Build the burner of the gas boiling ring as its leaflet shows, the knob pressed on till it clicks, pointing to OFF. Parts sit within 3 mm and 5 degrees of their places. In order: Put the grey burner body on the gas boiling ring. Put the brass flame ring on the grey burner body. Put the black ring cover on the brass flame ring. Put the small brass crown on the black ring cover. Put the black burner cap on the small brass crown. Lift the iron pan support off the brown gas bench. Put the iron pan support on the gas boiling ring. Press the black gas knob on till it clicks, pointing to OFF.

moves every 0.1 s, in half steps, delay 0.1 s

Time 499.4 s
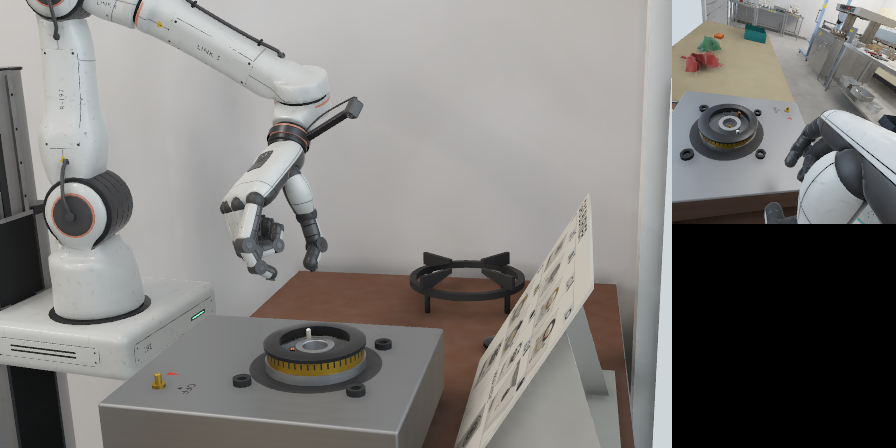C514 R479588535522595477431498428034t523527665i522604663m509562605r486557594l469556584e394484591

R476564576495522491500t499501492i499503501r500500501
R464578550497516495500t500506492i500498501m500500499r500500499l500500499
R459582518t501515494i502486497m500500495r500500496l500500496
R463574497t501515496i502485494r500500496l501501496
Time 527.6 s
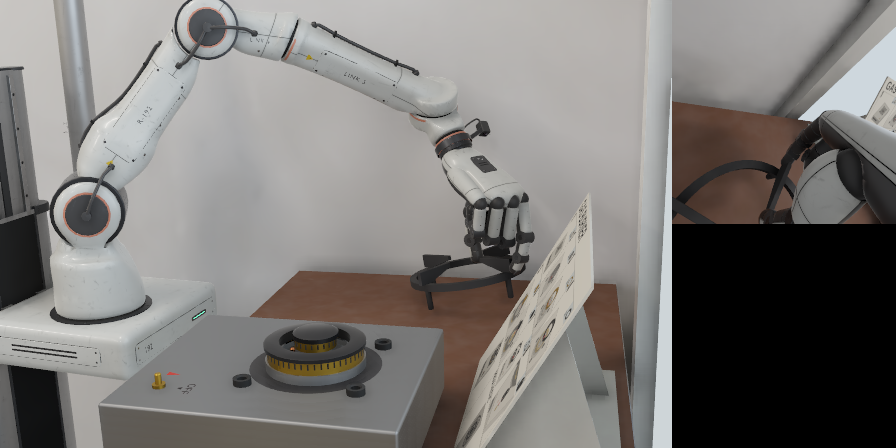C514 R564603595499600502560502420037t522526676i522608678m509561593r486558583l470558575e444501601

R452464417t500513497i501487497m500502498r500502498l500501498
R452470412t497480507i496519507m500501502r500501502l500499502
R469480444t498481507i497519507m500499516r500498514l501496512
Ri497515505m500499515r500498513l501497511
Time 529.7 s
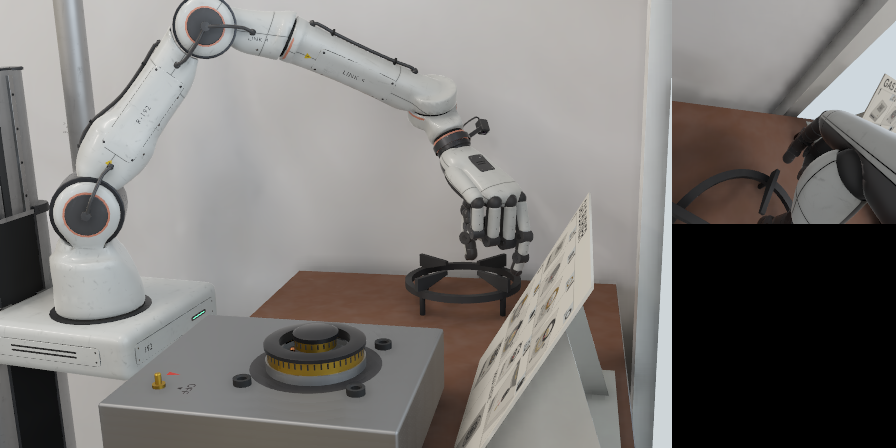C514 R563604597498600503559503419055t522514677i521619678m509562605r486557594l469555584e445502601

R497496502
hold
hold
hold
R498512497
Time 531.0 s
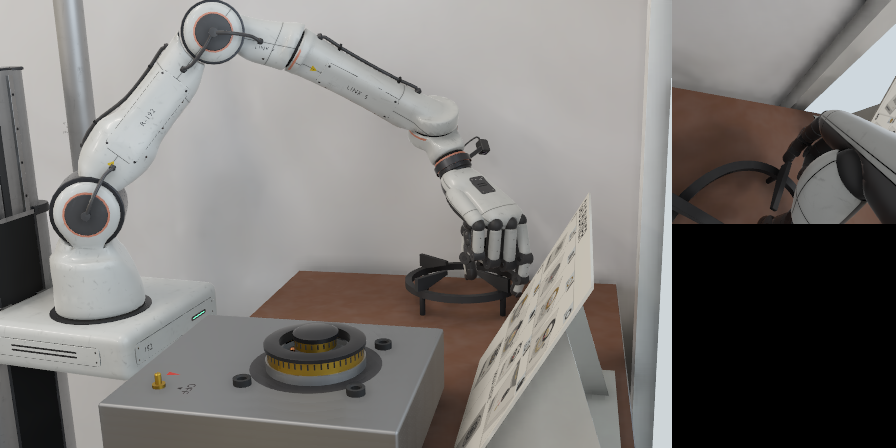C514 R563613597497600503559504420055t522514677i521619678m509562605r486557594l469555584e448504602

hold
Rt500508500i500495500
Rt500514500i500490500
Rt500513500i500489500
Rt500499500i500488500
Rt500504499i500494499
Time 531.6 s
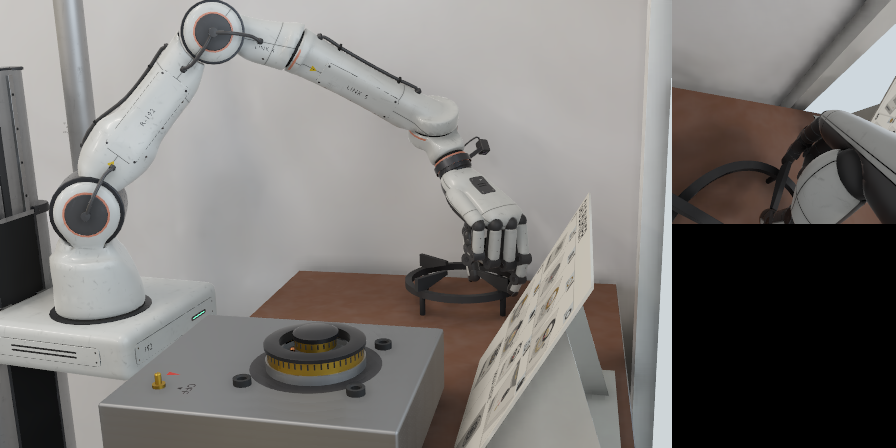C514 R563613597497600503559504420043t521523677i521612678m509562605r486557594l469555584e448504602

R497498499t501517497i502483497m500500497r500501496l501501497
Rt502531494i503474494m500499495r500500496l501501496
Rt502532494i503470494r500500496
Rt502533493i503468493m500500495r500500496l501501496
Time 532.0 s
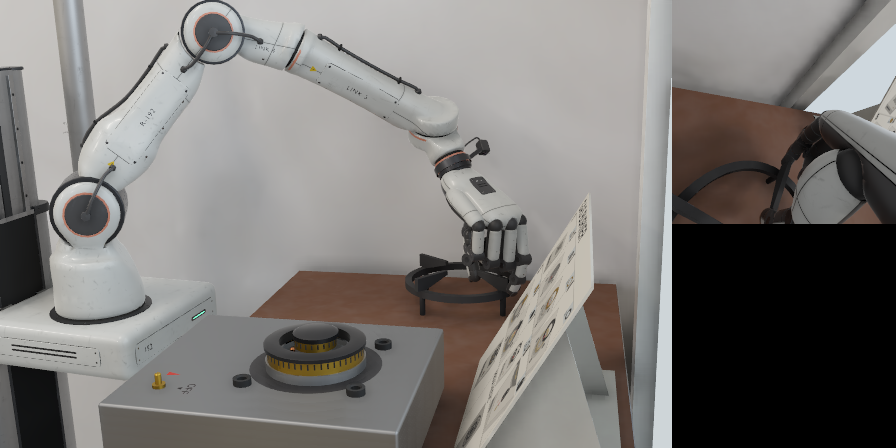C514 R563614596497600503559504420042t522523676i521610678m509562603r486557591l470556583e448504602

Rm500500496r500500496
Rm500500496r500501496l501501497
Rm500500496r500501496l500501497
hold
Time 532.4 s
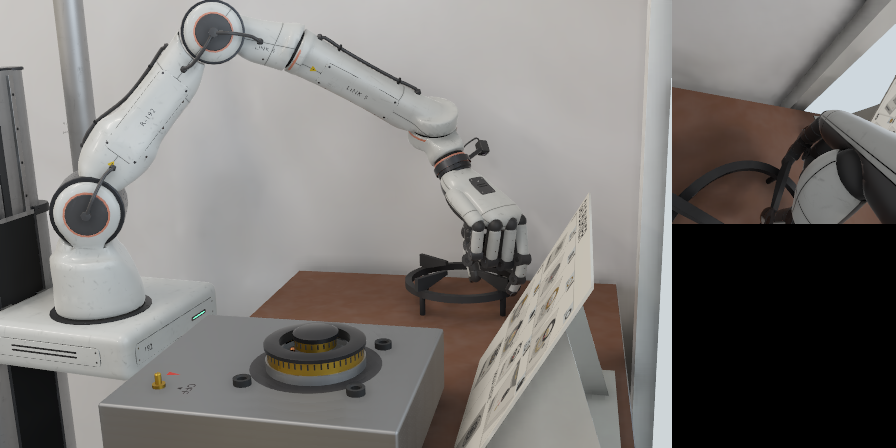C514 R563614597498600503559503420040t521524676i521610678m509562596r486557586l470557577e448504602

Rm500500496r499501496l500501497
hold
R497494499m500501497r500501497l500501498
Rm500502498r500502498l500501498
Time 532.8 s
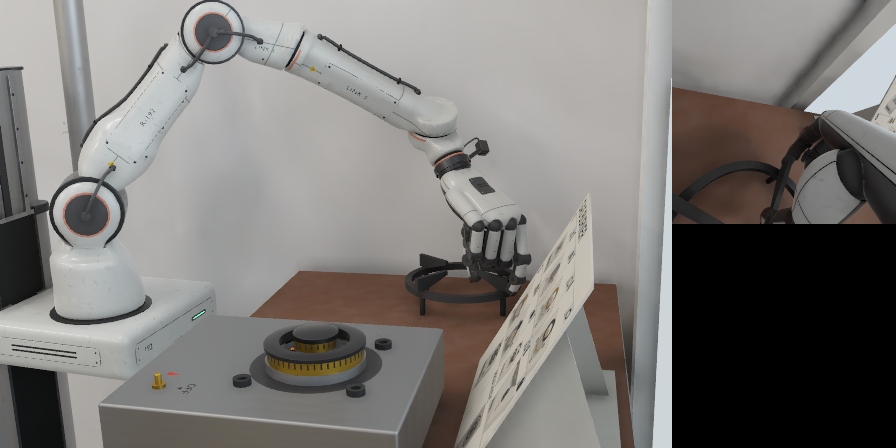C514 R563614597498600502559503420040t521524676i521610678m509562592r486558582l470559574e448504602

hold
hold
R497482499
R496470498
R496454493
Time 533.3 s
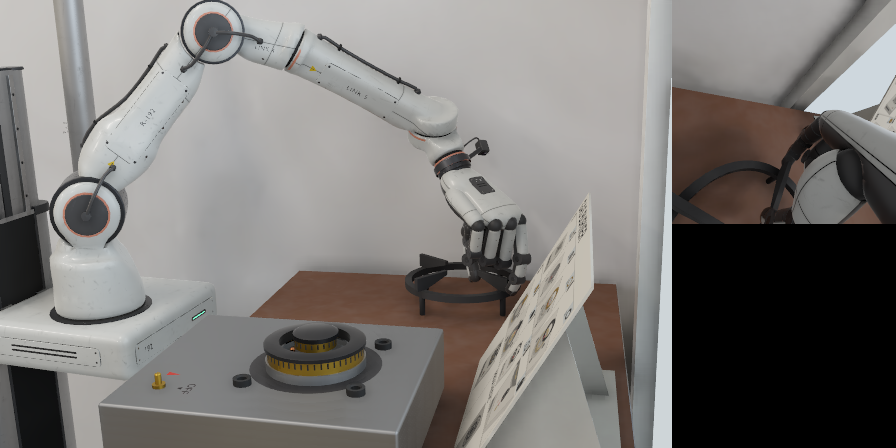C514 R563613597498600502559503420041t521524676i521610678m509564590r486560580l469560572e448504602

R491442485
R480430463504500502500
R469430444
R460438426505502504500
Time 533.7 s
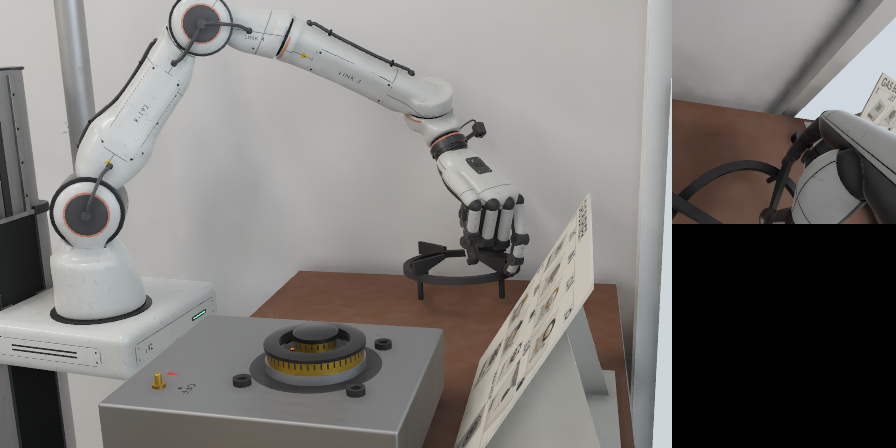C514 R561603593499600501559502420042t522523677i520609678m509564590r486560580l469560572e442500600

R456446419t500533493m500500499r499501499
R453452411504502502500
R453456411504504502500
R452460410
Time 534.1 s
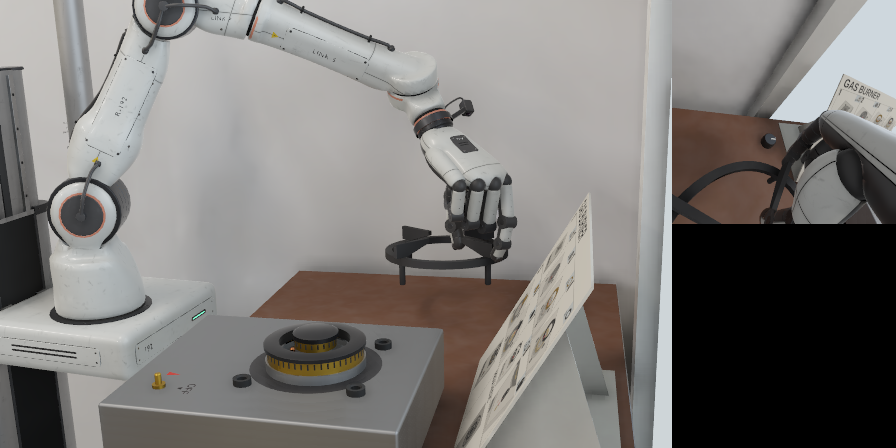C514 R553593578499600502559502419042t522523677i520609678m509564589r486561579l469560572e431493593

R452460410503504505500
R450460409502506503500
R450460409502506503500
R450460409
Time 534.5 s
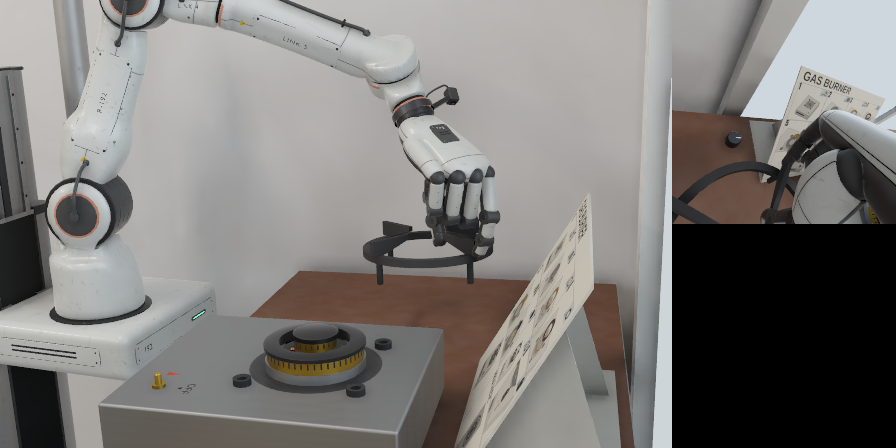C514 R542585556499600502556502417042t521523677i521609678m509564589r485561579l469560572e421489589

R451462408502504503500
R452462410502506503500
R451462411
R451460411502504503500
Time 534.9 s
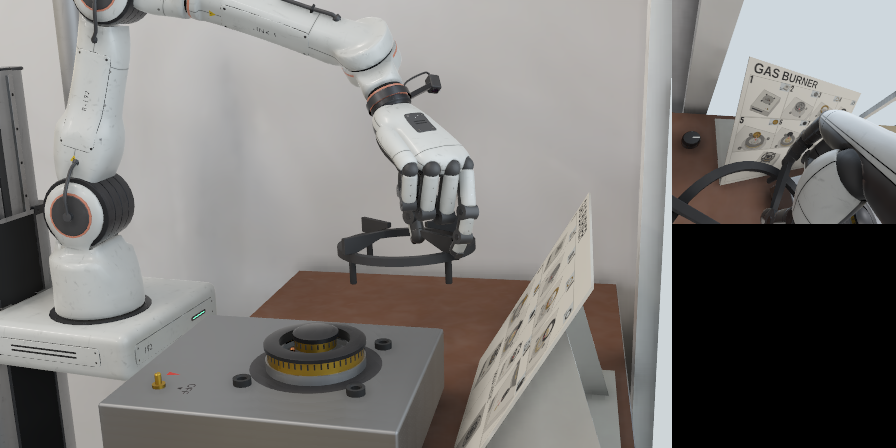C514 R531578536499600502553502416042t521523677i521609678m509564589r485561579l469560572e413487586

R451460411502506503500
R452460410
R451462411504504502500
R452462412504504502500
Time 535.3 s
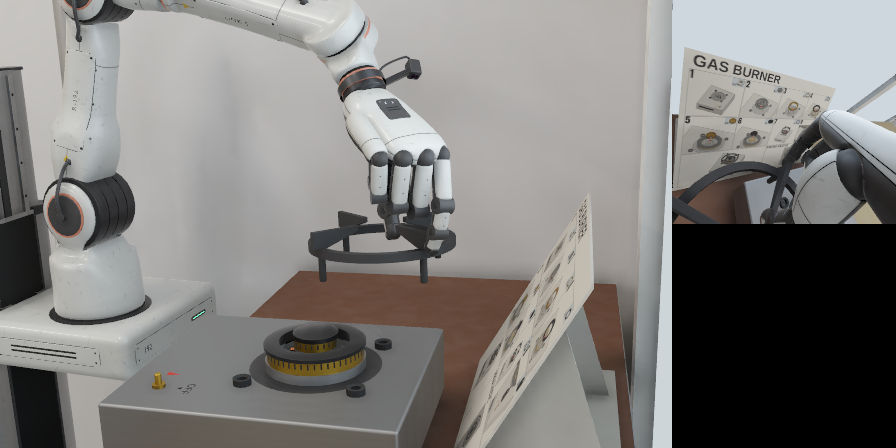C514 R522572519499600502551502414042t521523677i521609678m509564589r485561579l469560572e408486584

R452460412502504503500
R451462411
R451470411502504503500
R450484409
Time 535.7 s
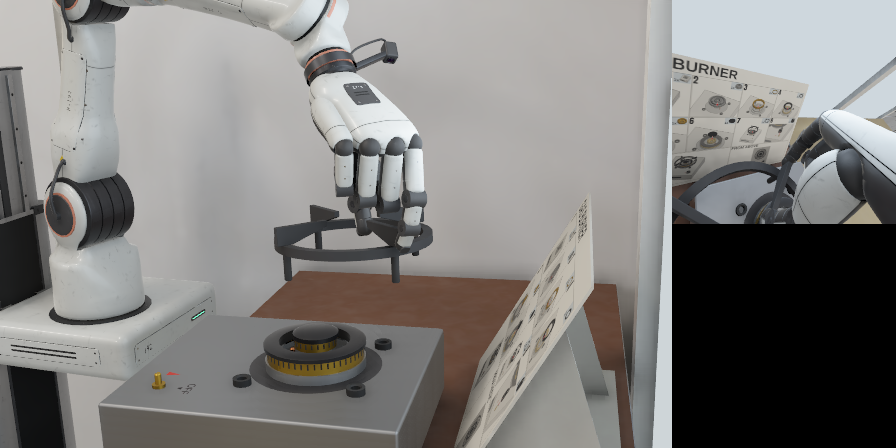C514 R510564497499600502549503413042t521523677i521609678m509564589r485561579l469560572e407486582

R452502412
R460528426
R469552444
R480562467
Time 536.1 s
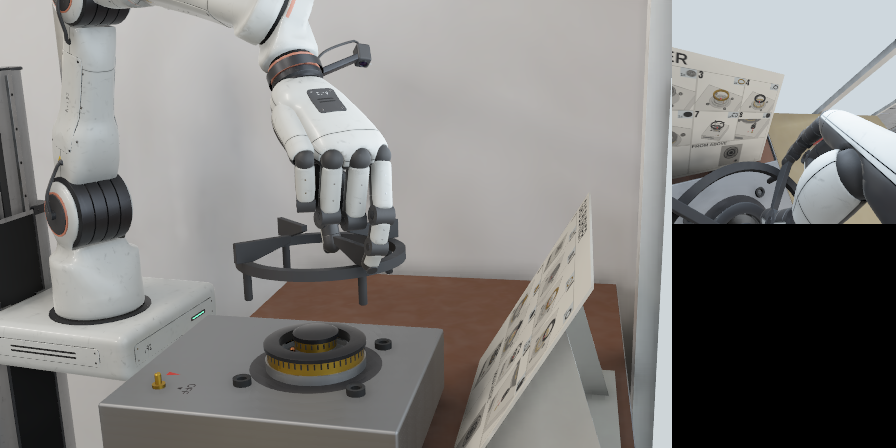C514 R500566478499600503548503413042t520523677i521610678m509564589r485561579l469560572e409487576

R490560487
R496544500
R498530504
R500510504
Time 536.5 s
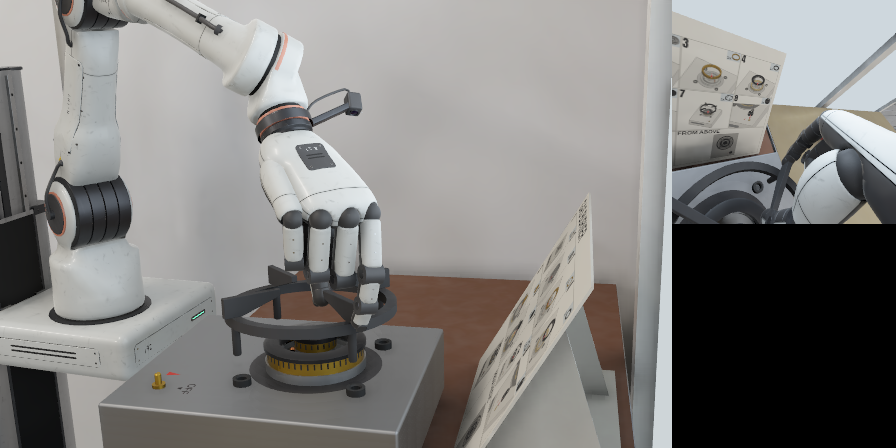C514 R497580473498600502548503412042t520523677i521609678m509564589r485561579l469560572e411488572

R499498503504500502500
hold
hold
R499492503507500503500
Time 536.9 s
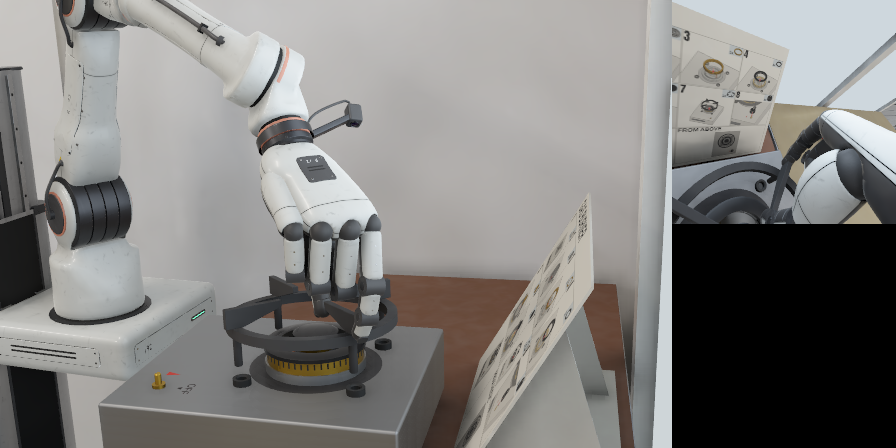C514 R497582473499600502548502412042t520523677i521609678m509564589r485561579l469560572e411488572

hold
R499498503508500505500
R500508504512502504500
R500514504514502503500
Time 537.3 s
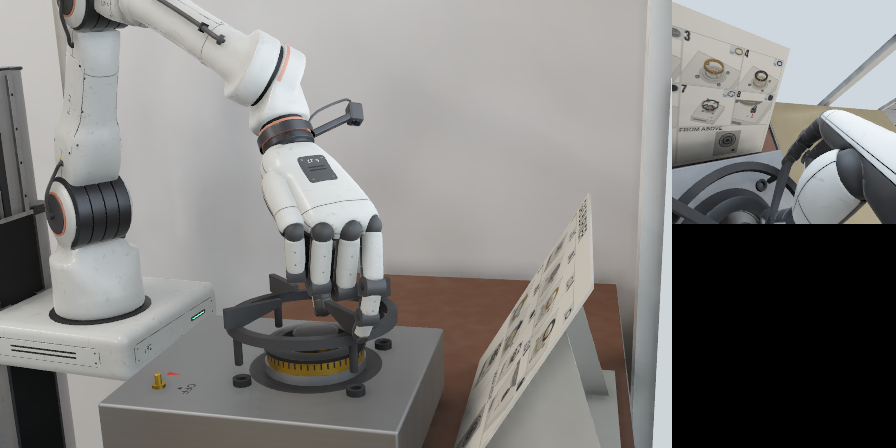C514 R497582473498600504548504413042t520523677i521609678m509564589r485561579l469560572e412489571

R499512503
R498506501507500503500
R499506503
R498506501
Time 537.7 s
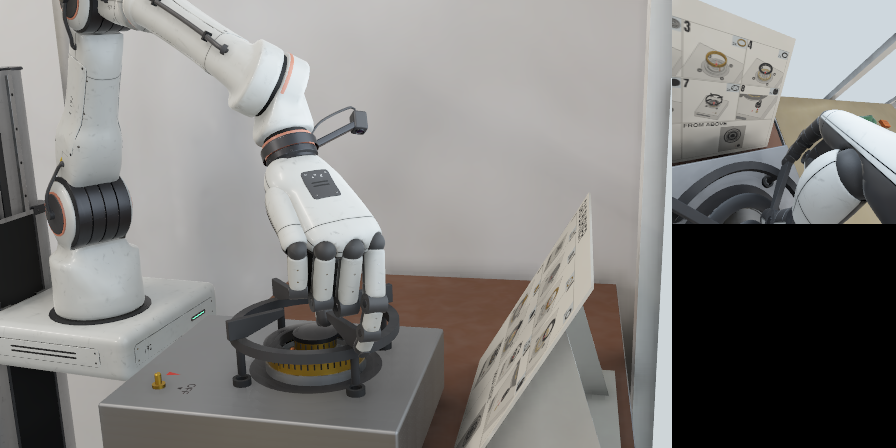C514 R498586474497600508548508412042t520523677i521609678m509564589r485561579l469560572e413490569

R497506502
R498504504
hold
hold
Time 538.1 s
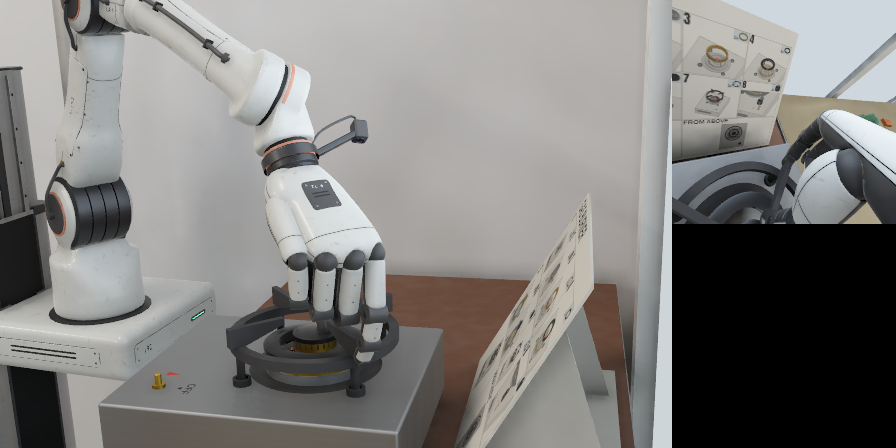C514 R498589473497600508548509412042t520523677i521609678m509564589r485561579l469560572e414490568

hold
R497500502500500500500t501517498i502484498
Rt501500500i500499500l500500501
R499500503t500499500i500501500l500500501
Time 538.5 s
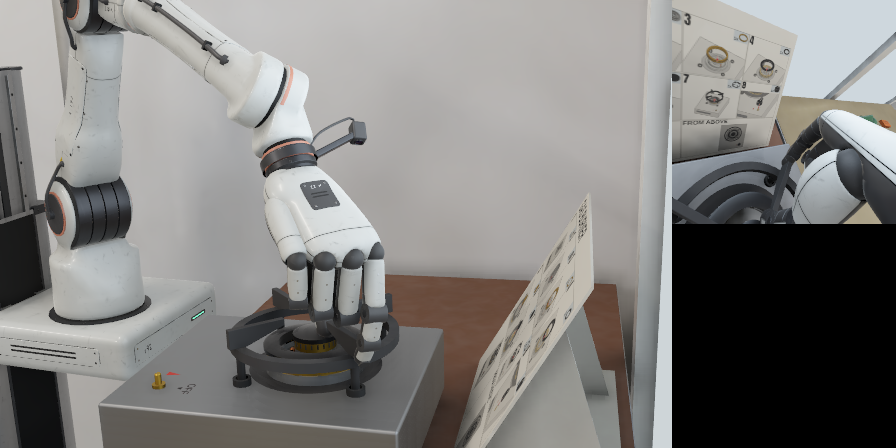C514 R498589473498600506548506412043t520523677i521610678m509564589r485561579l469560572e413490569

Rt500499500i500501500l501500500
Rt500499500i500502500l501500500
Rt500498500i500502500
Rt501493499i501506500m500499506r500498505l501497503
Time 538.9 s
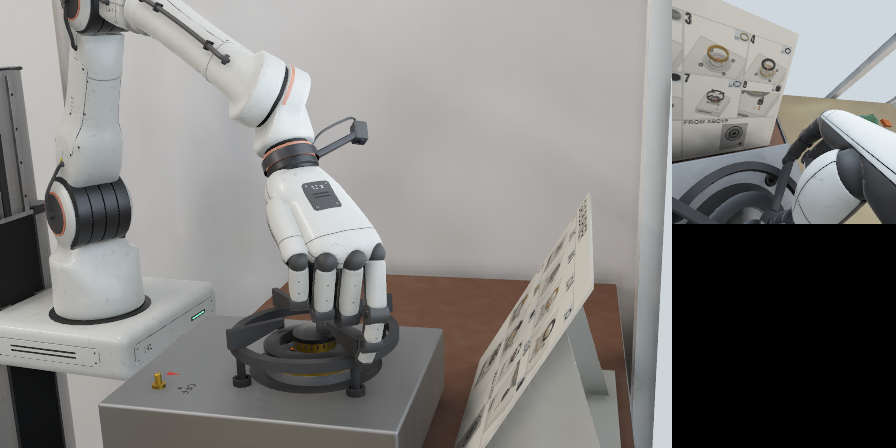C514 R498589474497600508548508412047t520520677i520613678m509564589r485561579l469560572e414490568

Rt501495499m500499508l500498504
Rt501498500i501502500m500501510r500498510l501497508
Ri500499500m500500509l501499505
Rt500501500m499499507r500500505
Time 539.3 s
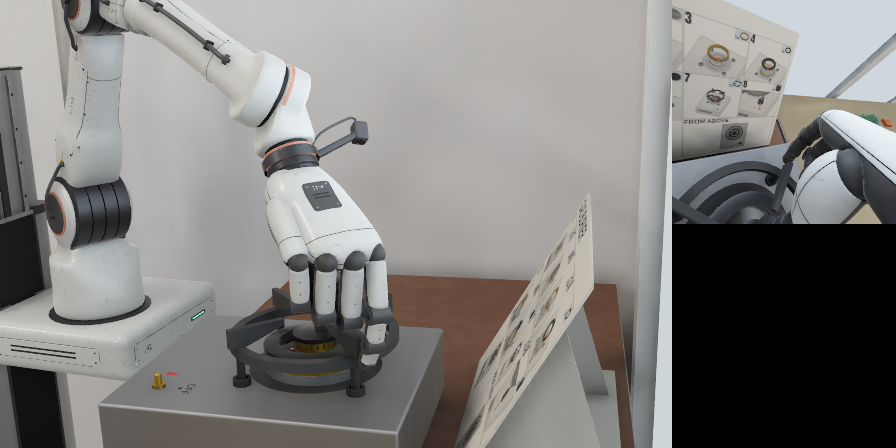C514 R498589474497600508548509412054t521515676i521617678m509563599r485558588l469556579e414490568

Rt500501500m499499505r500500503l501500502
Rr500500503l501500502
Rm500500501l500500502
Rr500499502l500500502
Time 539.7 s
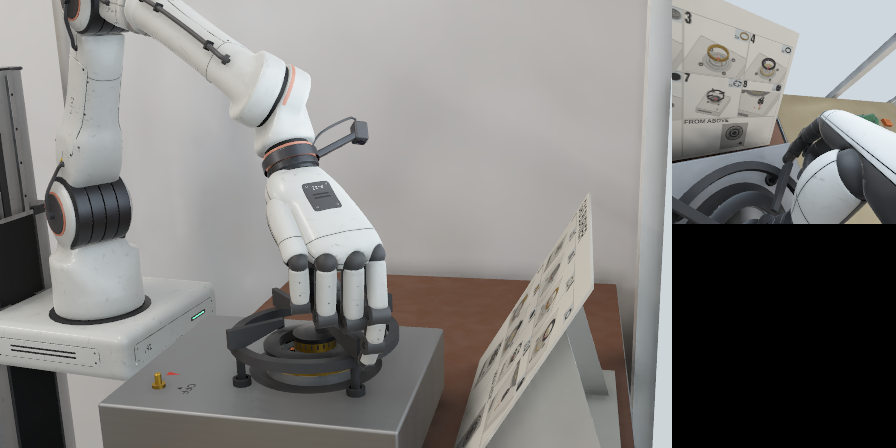C514 R498589474497600508548509412051t521516676i521616678m508562605r485558593l469556582e414490568

hold
Rl501500502
R499500503l501499501
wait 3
R498474501t500506500i500494500
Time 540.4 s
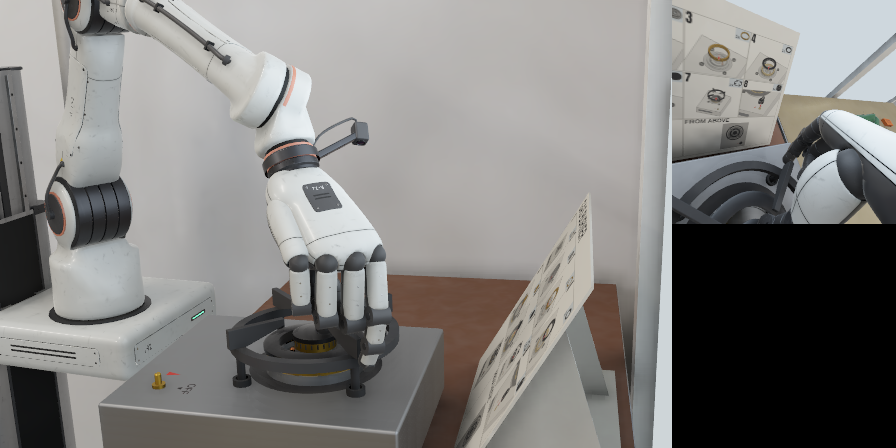C514 R498589474497600508548509412051t521516676i521616678m508562605r486557594l470555584e414490568

R498448501t500511500i500488500
R498432501500502500500t500512500i500488500
R498430504502506499500t500501500i500498500
R500418516502512496500t501505499i501494499m500500498r500501498l500501498
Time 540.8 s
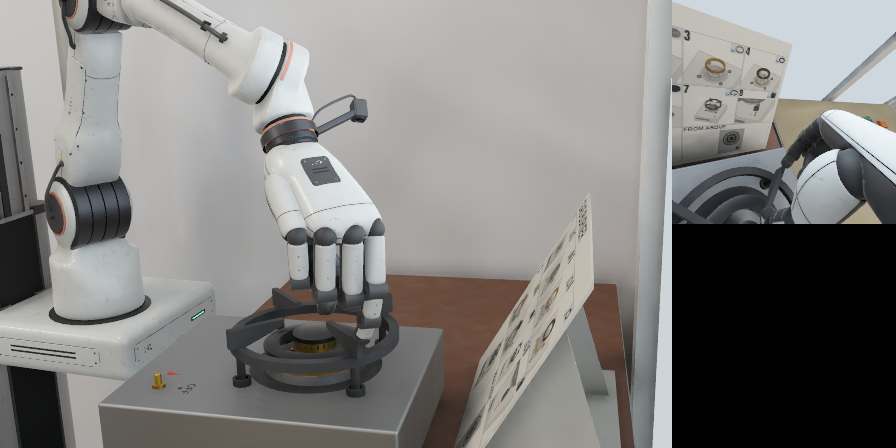C514 R498581474497600508547509412037t521526677i521607678m509562605r486557594l470555584e412489570

R502416534501518495500t501507499i501492499m500500496r500501496l500501497
R506434564502524492500t500503500i500496500m500500501r500500501l500500501
R512462589504526491500t500506500i500495500m500500502r500500501l501500501
R513492602502528492500t500517497i501484497m500500498r500500498l501500498
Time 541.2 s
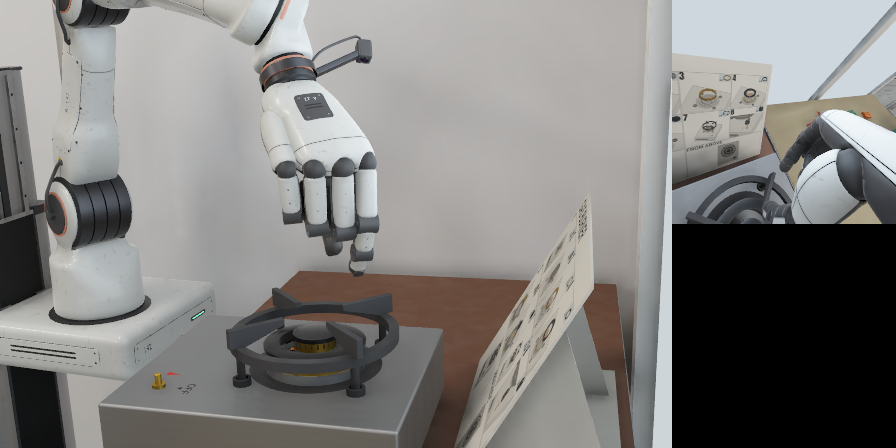C514 R499564482504599509535507407028t522532676i522601677m509562602r486557592l469556583e407487577

R515512606502532492500t500502500i500498500m500500501r500500501l501500501
R514526604504532491500t499493501i499507501
R513530602504532491500r500500502
R512532600501534490500
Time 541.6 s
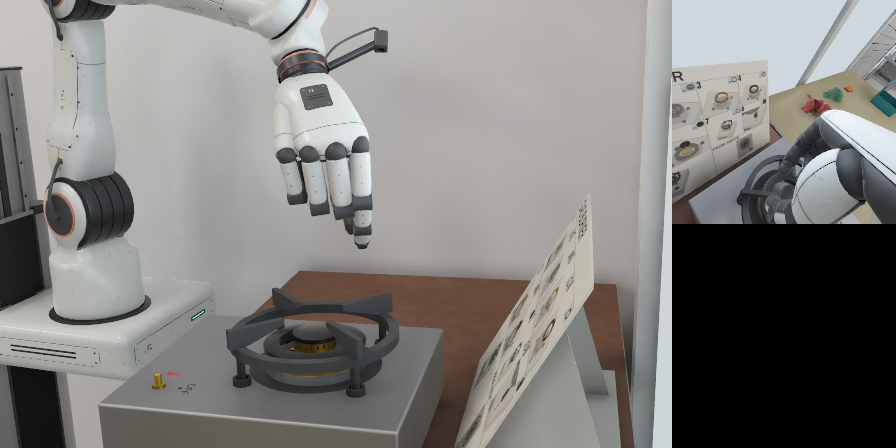C514 R503565504514599508512506401022t522536676i522597677m509562604r486557594l470556584e400485587

R513532599501534490500
R513534599501532490500
R513534599501532490500
R513534599498534489500
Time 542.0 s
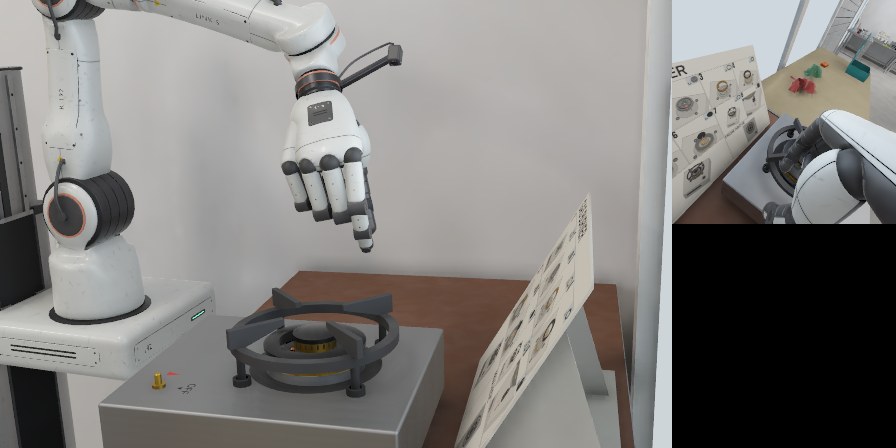C514 R506571522523597503490505401029t521531676i522602678m509562605r486557594l470556585e396484590

R513534602498534489500
R514534604499532491500
R515536606499532491500
R518538604498530492500
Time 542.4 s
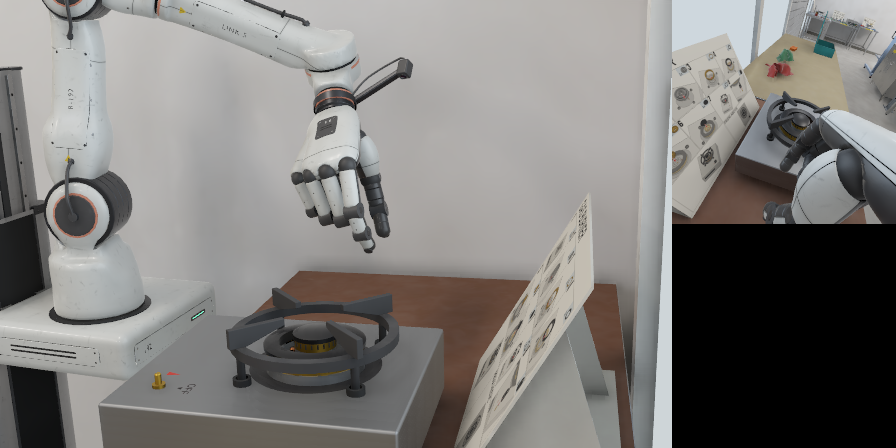C514 R510578546532594491462504408029t521531676i522602678m509562605r486557594l470556585e401485591

R522540601498528492500
R534542594499526494500
R548546583497524495500
R566550558498520497500
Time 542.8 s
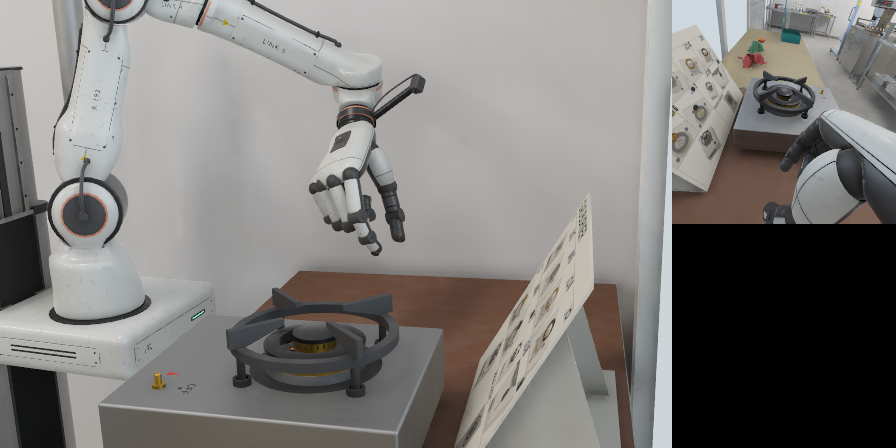C514 R516586568535592479442504419029t521531676i522602678m509562605r486557594l470556585e416487595

R582550532500514496500
R592546501501506497500
R593540476
R590536460
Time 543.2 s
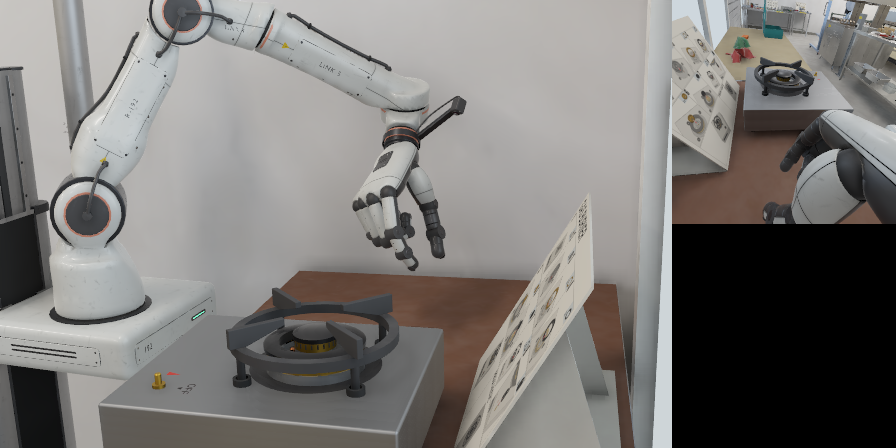C514 R531595576533590472432503427029t521531676i522602678m509562605r486557594l470556585e439498601

R589532451
R588530449
R588530449
R588532449501498497500
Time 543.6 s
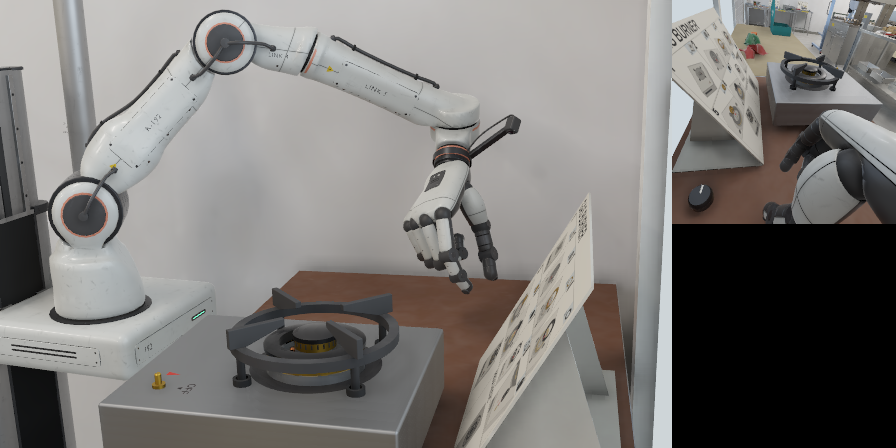C514 R553603566533591473432503427029t521531676i522602678m509562605r486557594l470556585e455510599

R584532449
R577530453
R567528460
R551526469
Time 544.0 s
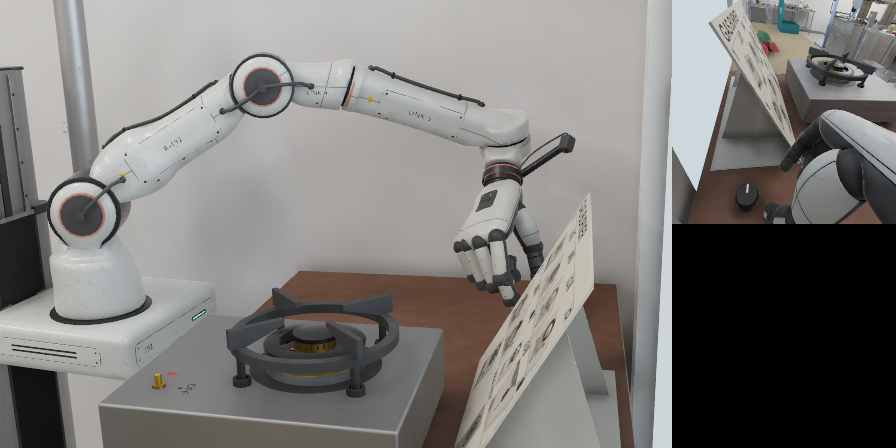C514 R572610555532591473432503427029t521531676i522602678m509562605r486557594l470556585e470528595

R535522477
R518512487
R504504495
hold
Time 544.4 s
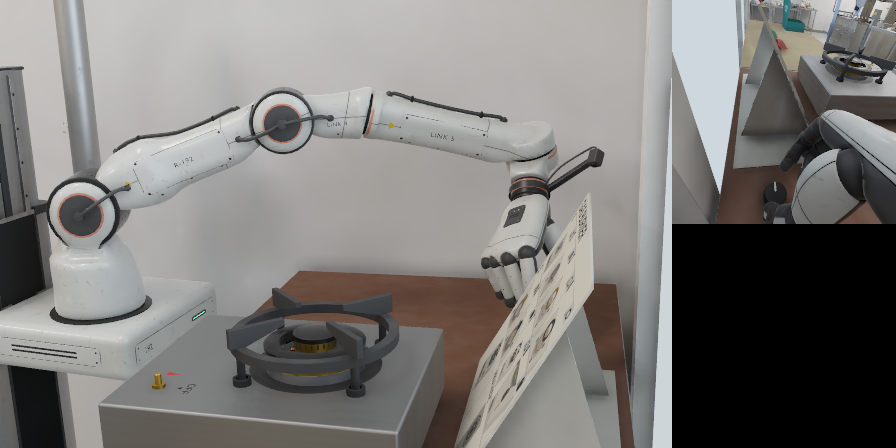C514 R580615550533591473432503427029t521531676i522602678m509562605r486557594l470556585e476541593

hold
hold
hold
R499498498
R498498497
